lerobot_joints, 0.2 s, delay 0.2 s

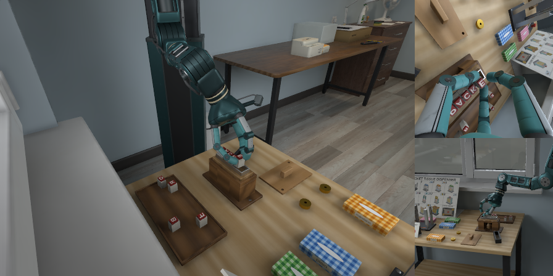R joints -26 10 84 31 -86 31, 464 265 120, 54 36 -76, 83 -37 42, 20, tips 0 -19 153, 13 7 151, -18 10 153. Torso joints 781. Base. Camera 943 224 470, -85 -8 -53, -8 100 -2
{"j1.pos": -26.0, "j2.pos": 9.5, "j3.pos": 83.7, "j4.pos": 31.2, "j5.pos": -86.0, "j6.pos": 31.2, "grip.pos": 13, "thumb_x.pos": 0.0, "thumb_y.pos": -19.1, "thumb_z.pos": 152.5, "index_x.pos": 12.7, "index_y.pos": 7.3, "index_z.pos": 150.7, "middle_x.pos": -18.0, "middle_y.pos": 10.4, "middle_z.pos": 152.7, "t1.pos": 781.4, "forward.pos": 0.0, "left.pos": 0.0, "turn_left.pos": 0.0}

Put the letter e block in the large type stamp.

{"j1.pos": -21.9, "j2.pos": 10.8, "j3.pos": 79.0, "j4.pos": 37.4, "j5.pos": -87.0, "j6.pos": 27.2, "grip.pos": 4, "thumb_x.pos": 0.0, "thumb_y.pos": -15.8, "thumb_z.pos": 151.1, "index_x.pos": 12.3, "index_y.pos": 7.4, "index_z.pos": 150.6, "middle_x.pos": -12.5, "middle_y.pos": 7.7, "middle_z.pos": 150.7, "t1.pos": 781.4, "forward.pos": -0.2, "left.pos": 0.0, "turn_left.pos": 0.0}
